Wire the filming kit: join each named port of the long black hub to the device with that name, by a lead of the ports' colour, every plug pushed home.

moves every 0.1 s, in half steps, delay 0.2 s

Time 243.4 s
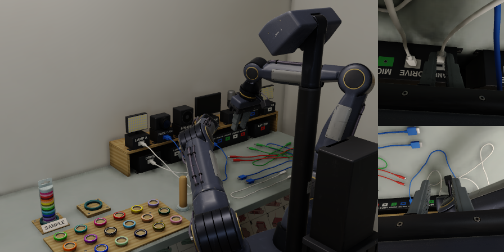C520 R544639636481595524421500438031e623582583 L494688690459575552421500439012e507631583

L494494505
L494496505
L493498507
L493498507498500499500
L493498507
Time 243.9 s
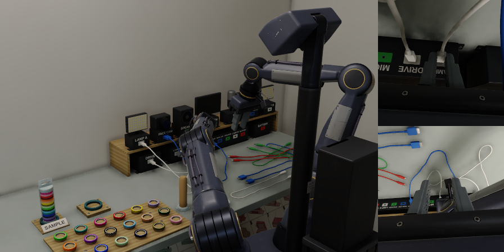C520 R544639636481595524421500438031e623582583 L492687692459575552421500439012e507634584

L492498509
L489500512
L489500512
L488498514
L487500515
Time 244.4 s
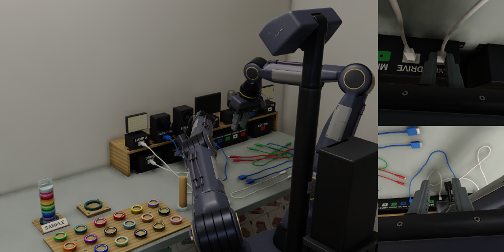C520 R544639636481595525421500438031e623582583 L491687694460577550421499438012e509639586

hold
hold
L499500502500500500500
hold
hold
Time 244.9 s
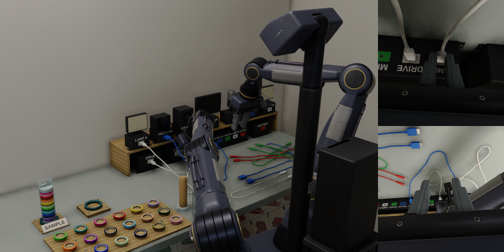C520 R544639636481595525421500438031e623582583 L491687694460578549421498438012e511641587

hold
hold
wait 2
L497502505
hold
hold
